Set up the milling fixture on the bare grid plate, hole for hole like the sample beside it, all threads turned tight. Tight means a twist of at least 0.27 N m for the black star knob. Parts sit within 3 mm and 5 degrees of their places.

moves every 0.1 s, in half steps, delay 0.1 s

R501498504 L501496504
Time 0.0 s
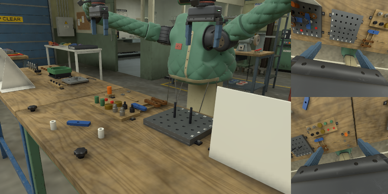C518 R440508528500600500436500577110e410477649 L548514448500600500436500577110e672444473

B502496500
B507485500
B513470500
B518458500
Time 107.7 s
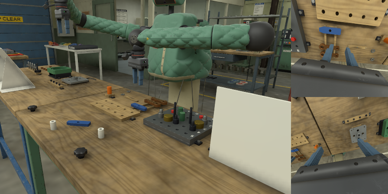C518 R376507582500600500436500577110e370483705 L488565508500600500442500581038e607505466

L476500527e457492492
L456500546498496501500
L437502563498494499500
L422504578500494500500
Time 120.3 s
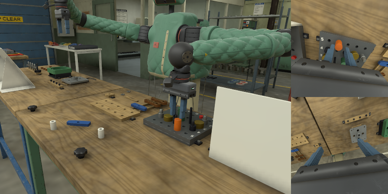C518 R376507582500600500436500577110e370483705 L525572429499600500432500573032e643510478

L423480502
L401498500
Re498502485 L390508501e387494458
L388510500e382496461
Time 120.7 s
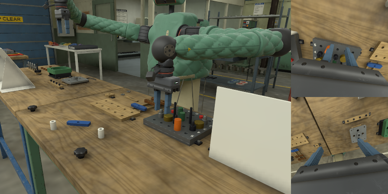C518 R376508582500600500436500577110e370483705 L507571428500600500432499573036e627509471

L389508503e380496467
L392510501
L392508501
L388510500
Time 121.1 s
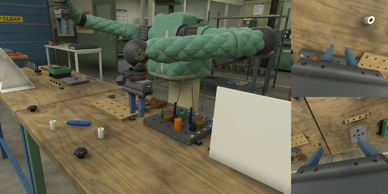C518 R376507582500600500436500577110e370483705 L484574427500600500432499573036e605509465

L390512501
L394516500e377508489
L411522500e391508495
L431530502
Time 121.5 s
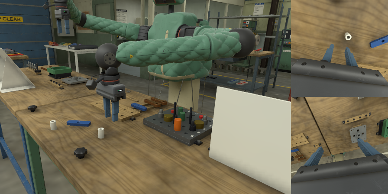C518 R376507582500600500436500577110e370482705 L462578426500600501432499573036e584510463

L464532503
L487522503
hold
L501502502
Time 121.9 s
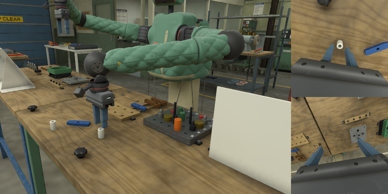C518 R376507582500600500436500577110e370483705 L457584426500600500432500573036e579512462

L499496502
hold
L499498504
L499512504
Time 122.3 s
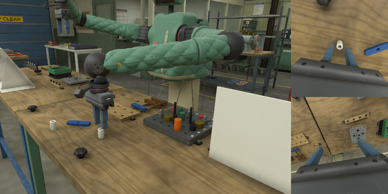C518 R376507582500600500436500577110e370483705 L457584426499600500432500573036e579513462

L499526504
L501534504
L501530504498500499493
L501518504
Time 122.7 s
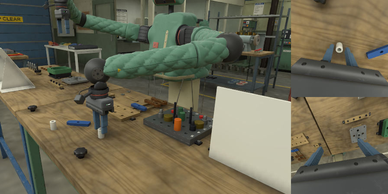C518 R376507582500600500436500577110e370483705 L457590426500600500432500573036e578515463

L499506504
hold
hold
L501494502500500500471
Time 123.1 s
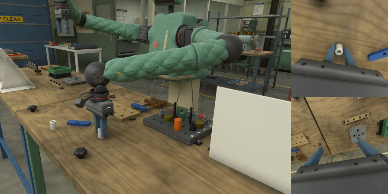C518 R376507582500600500436500577110e370483705 L457592426500600499432500573029e578516463

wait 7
L501496502
hold
hold
L501496502
hold
L501494502
L503482505
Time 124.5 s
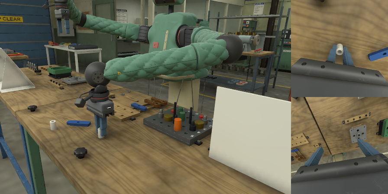C518 R376507582500600500436500577110e370483705 L457592426500600499432500573020e578516463

L507466506e487486501
Re497504487 L527446514
L550430522e540476499
L578438534e564482501
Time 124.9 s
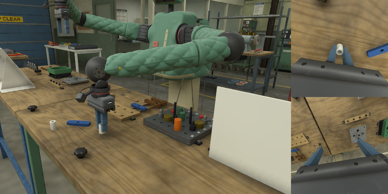C518 R376508582500600500436500577110e370483705 L460584428499600499432500573020e585512463

L591440540
L604456545
L602464545
L602464545
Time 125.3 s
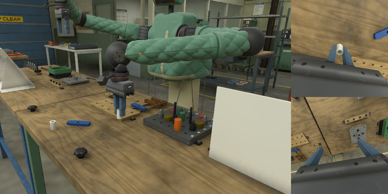C518 R376507582500600500436500577110e370482705 L479574436499600499432500573020e606509465

L606464546e588494520
L604466545e591494523
L606464546e592500527
L608462546e588496533
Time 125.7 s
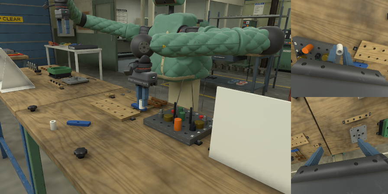C518 R376507582500600500436500577110e370482705 L499568445499600499432500573020e628508471

L606466546
L600468542
L589478539
L570500532
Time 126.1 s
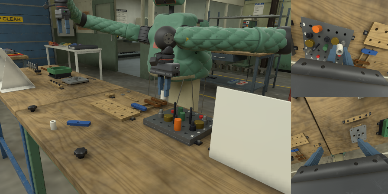C518 R376507582500600500436500577110e370483705 L520561454499600499432500573020e647509481

L548520522
L526528511
L511524507
L501512504
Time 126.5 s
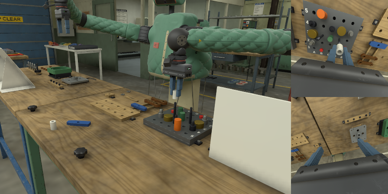C518 R376507582500600500436500577110e370483705 L529565458500600499432500573020e653511484

hold
hold
hold
L501498502
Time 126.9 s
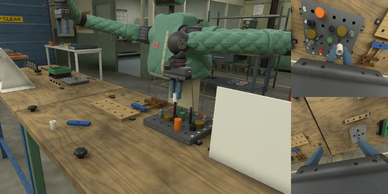C518 R376507582500600500436500577110e370483705 L529567458500600499432500573020e653511484

L499500502
L499504502
L501506502
L501508502
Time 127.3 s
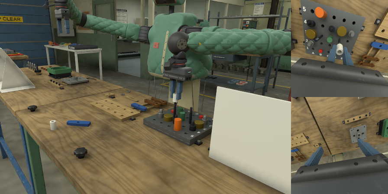C518 R376507582500600500436500577110e370483705 L529568458500600499432500573020e653511484

L501506502
hold
hold
L499500504
